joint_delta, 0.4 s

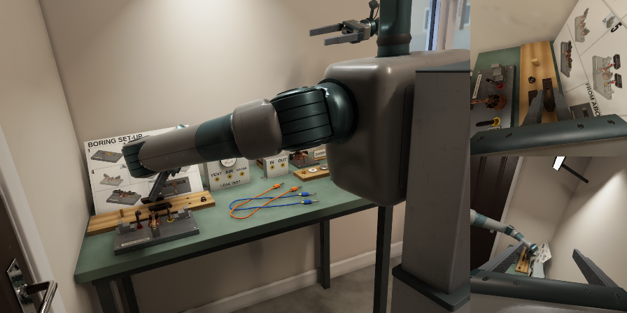R joints 58 40 7 111 -71 82 -25, 550 -246 562, 34 94 -7, 91 -30 28, 128. L joints 73 39 -82 80 -133 102 118, 715 439 56, 10 57 -82, 98 -18 0, 25. Torso joints 741. Base. Camera -408 618 546, 85 -41 -32, -46 -88 -10

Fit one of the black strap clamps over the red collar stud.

L508502503507504511497475 B500500500
